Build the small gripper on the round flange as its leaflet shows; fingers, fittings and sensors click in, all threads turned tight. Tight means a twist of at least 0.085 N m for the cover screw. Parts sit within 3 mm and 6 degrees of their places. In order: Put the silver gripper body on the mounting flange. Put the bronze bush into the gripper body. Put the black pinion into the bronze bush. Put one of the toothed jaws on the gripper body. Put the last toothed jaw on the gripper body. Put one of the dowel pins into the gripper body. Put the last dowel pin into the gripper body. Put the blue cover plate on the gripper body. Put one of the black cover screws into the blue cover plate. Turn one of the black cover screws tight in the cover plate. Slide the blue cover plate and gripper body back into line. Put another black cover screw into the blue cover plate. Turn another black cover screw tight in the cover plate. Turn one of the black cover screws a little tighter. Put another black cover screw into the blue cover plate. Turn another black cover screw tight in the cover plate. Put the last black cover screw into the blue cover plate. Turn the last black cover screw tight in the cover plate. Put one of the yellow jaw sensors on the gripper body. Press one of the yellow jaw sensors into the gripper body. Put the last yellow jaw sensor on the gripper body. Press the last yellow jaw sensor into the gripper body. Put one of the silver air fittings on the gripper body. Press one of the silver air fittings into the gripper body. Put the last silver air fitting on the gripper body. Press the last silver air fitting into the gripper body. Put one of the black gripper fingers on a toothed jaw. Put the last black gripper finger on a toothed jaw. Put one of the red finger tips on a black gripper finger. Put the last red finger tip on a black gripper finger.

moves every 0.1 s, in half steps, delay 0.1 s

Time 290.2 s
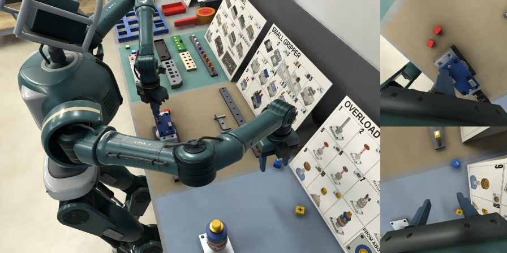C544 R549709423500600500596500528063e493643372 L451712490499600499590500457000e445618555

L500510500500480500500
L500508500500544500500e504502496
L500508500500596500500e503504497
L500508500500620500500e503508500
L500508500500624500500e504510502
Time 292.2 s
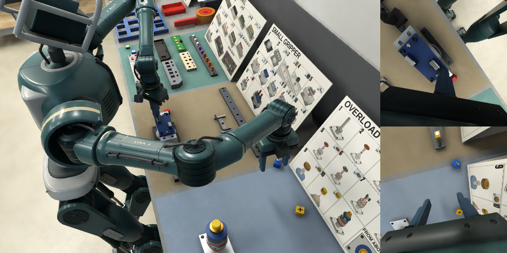C544 R548709423500600500596500528063e493643372 L451713490499600499435500576000e445622556

L503508500500624500500e504508499
L501508499500624500500e504508499
L501508499500624500500e504508499
L501508499500624500500e504508502
L501508499500624500500e504506502
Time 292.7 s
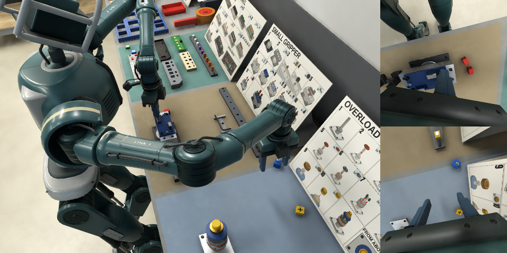C544 R549709423500600500596500528063e493643372 L451713490499600499539501592000e445623557

L501508499499624499500e503508500
L501508499500616500500e504508499
L501508499500576500500
hold
hold
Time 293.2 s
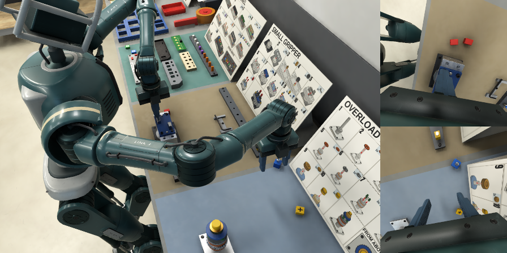C544 R548709423500600500596500528063e493643372 L451713490499600499596501529000e445623557

L500508500500502500500
L500506500
L500502500
L500496500500494500500
L500496500500452500500
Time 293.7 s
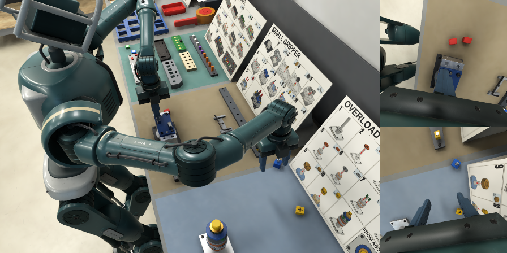C544 R549709423500600500596500528063e493643372 L451713490499600499596501529000e445623557

L500498500499408499500e497494500
L500500500499384499500
L500500500499378501500e499492496
L500500500499378501500
L501500499500380500500
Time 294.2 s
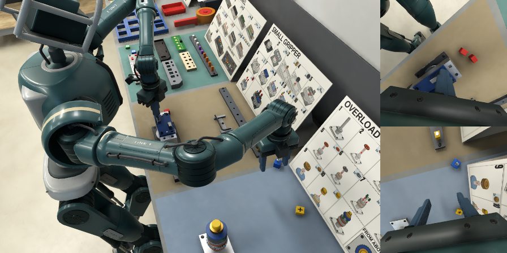C544 R549709423500600500596500528063e493643372 L451712490499600499538501592000e445622556

L500500500500378500500e500496497
L500500500500378500500
L501500501500378500500e499492499
L500500500500378500500
L500500500499378499500e499492499
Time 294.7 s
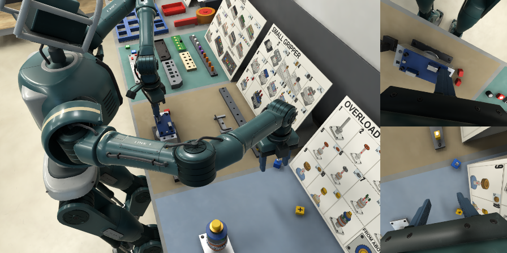C544 R549709423500600500596500528063e493643372 L451712490499600499434500575000e445620556

L499500501499380499500
L499500501499380501500e497492497
L500500500499378501500
L501500499500378500500
L499500499500378500500e500492494
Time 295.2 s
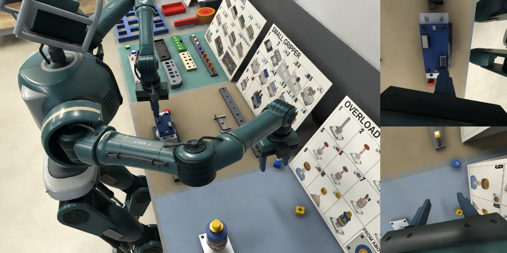C544 R549709423500600500596500528063e493643372 L451712490499600499403499475000e444619555

L499500499500378500500
L500500500500378500500e500490492
L500500500500378500500
L500500500500378500500
L500500500500380500500e499490493
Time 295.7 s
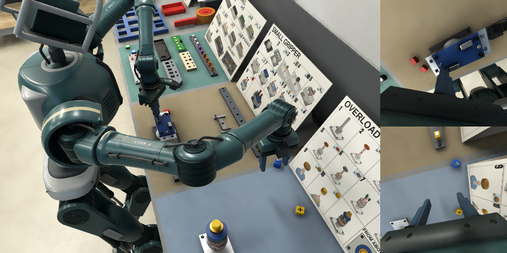C544 R549709423500600500596500528063e493643372 L451712490499600499480499402000e445617554

L500500500500380500500
L501500499500378500500
L500500500500378500500e500488492
L500500500499380499500
L499502499499386499500
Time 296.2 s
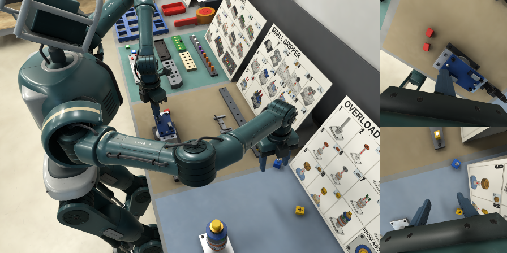C544 R549709423500600500596500528063e493643372 L451712490499600500579500438000e444614552

L499506499499428501500e502496493
L500510500499482501500
L501508501500544500500
L500506500500594500500
L500508500501620499500e505512503
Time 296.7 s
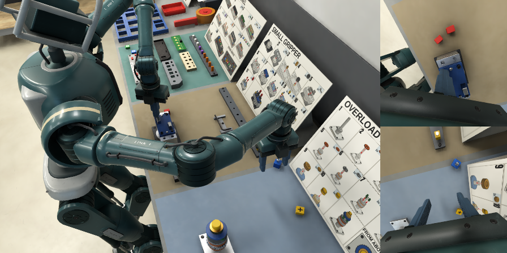C544 R548709423500600500596500528063e493643372 L451713490499600499590500456000e445614552

L501508501501624499500e504508502
L501508501500624500500e503510503
L501506501501624501500e502512506
L501508501500624500500
L501508501500624500500e504512504
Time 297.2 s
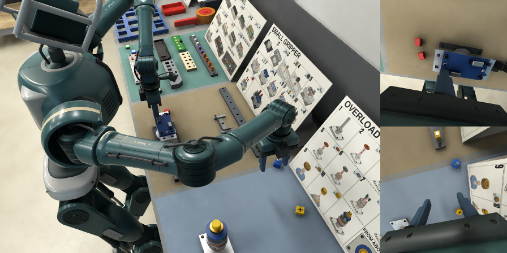C544 R549709423500600500596500528063e493643372 L451713490499600499500499400000e445616553

L503508500500624500500e504508502
L503508500500624500500e504508502
L503508500500624500500e504510504
L503508500499624499500e503510503
L503508500499624499500
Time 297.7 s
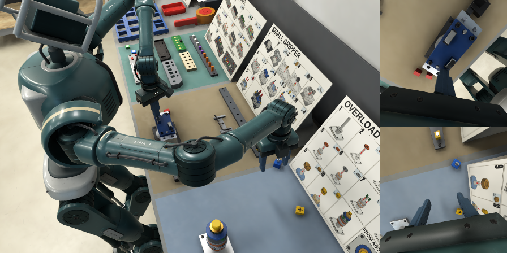C544 R548709423500600500596500528063e493643372 L451713490499600499410499455000e445617554

L503508500500624500500
L501508499500624500500e504510502
L501508499500624500500e504508502
L501508499500624500500e504508502
L501508499500624500500e504510502
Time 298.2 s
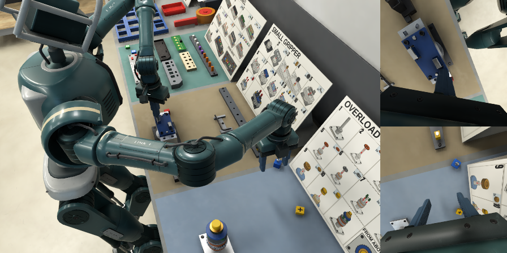C544 R548709423500600500596500528063e493643372 L451713490499600499420500560000e445619555

L501508499500624500500e504510502
L501508499500624500500e504510502
L501508499500626500500e504508502
L501508499500626500500e504508502
L500508500500624500500e503508503
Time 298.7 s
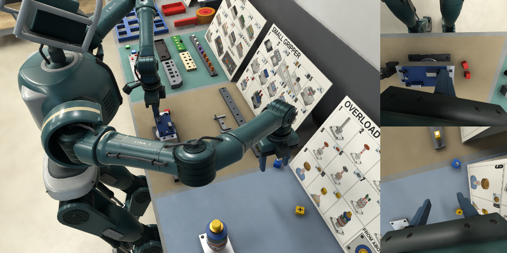C544 R549709423500600500596500528063e493643372 L451713490499600499508501600000e445620555

L500508500500624500500e503508500
L500508500500624500500e503508503
L500508500500616500500e504508502
L500508500500574500500e503508500
L500506500500530500500
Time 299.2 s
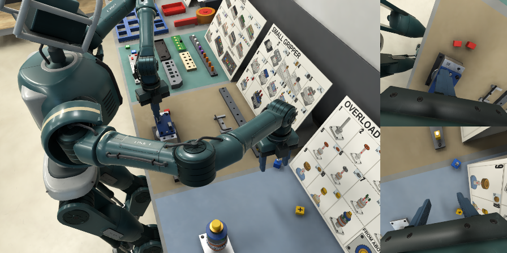C544 R549709423500600500596500528063e493643372 L451713490499600499595501532000e445621556

hold
hold
L500502500
L500496500500494500500
L500496500500452500500
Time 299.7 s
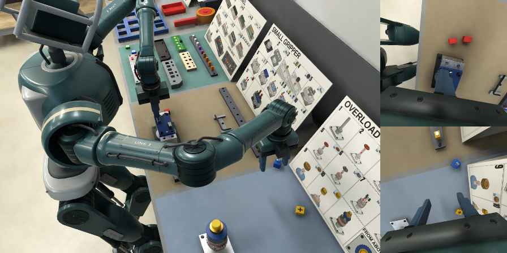C544 R549709423500600500596500528063e493643372 L451713490499600499596501528000e445621556

L501498501500406500500
L501500501500384500500e500492497
L500500500500378500500
L500500500500378500500e500490494
L500500500499378501500
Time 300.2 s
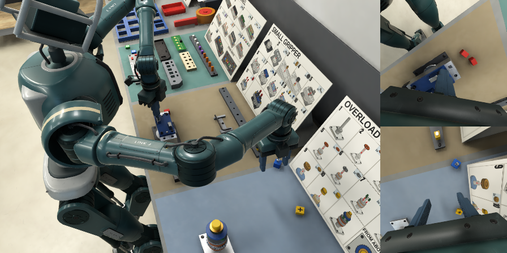C544 R549709423500600500596500528063e493643372 L451713490499600499529501596000e445619555

L500500500500378500500e500492497
L500500500500378500500
L500500500500378500500e499490496
L500500500497378500500
L500500500500378500500e499488496
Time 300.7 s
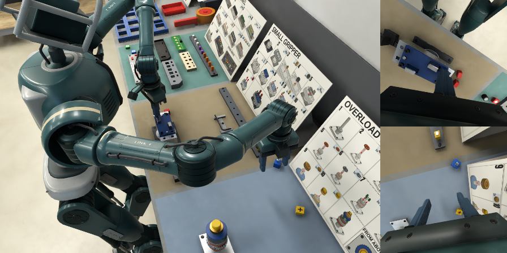C544 R549709423500600500596500528063e493643372 L451713490499600499427500569000e445618554

L499500501500378500500
L500500500500378500500e499490493
L500500500500378500500
L500500500500378500500e500490492
L500500500500378500500
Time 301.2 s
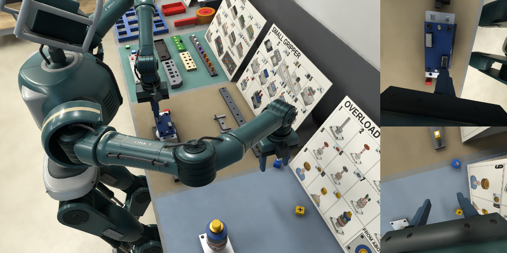C544 R549709423500600500596500528063e493643372 L451713490499600499403499475000e444616553

L500500500499378499500e499488493
L500500500499380499500
L499500499499378501500e499488490
L499502499499378501500
L500500500500378500500
